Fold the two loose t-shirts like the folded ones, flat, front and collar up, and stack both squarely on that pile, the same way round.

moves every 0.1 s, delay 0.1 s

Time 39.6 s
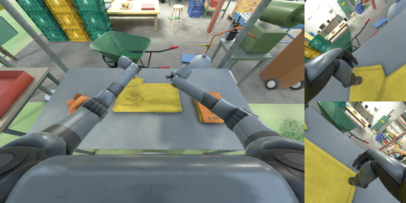C558 R543651388500600500500500600035t517521624i526572625m506573624r485572621e590595285 L466650408499600500494500400040t517481624i526425625m506425625r485425621e442594297 E500558

R501511500 L502509500500507500500
R500511500 L501510500500506500500
R500510500 L501511500500504500500
R500509500 L501513500500502499500
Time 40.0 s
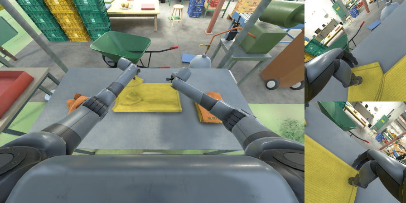C558 R544656388500600500500500600035t517521624i526572625m506573624r485572621e588597285 L467654408499600500484500401040t517481624i526425625m506425625r485425621e443593298 E500558

R500508500 L500513500
L499508500500500500500
hold
hold
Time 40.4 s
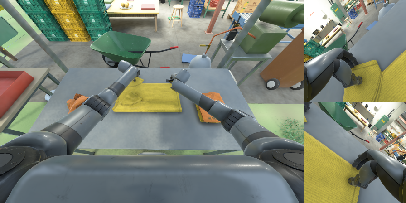C558 R544659388500600500500500600035t517521624i526572625m506572624r485572621e587597285 L467658408500600500482500402040t517482624i526425625m506425624r485425621e444592299 E500558

hold
R500503500
R500504500
hold
L500503500
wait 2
R500503499t500506500i500496500m500495500r500495500 L499502498t500495500i500505500m500504500r501506500
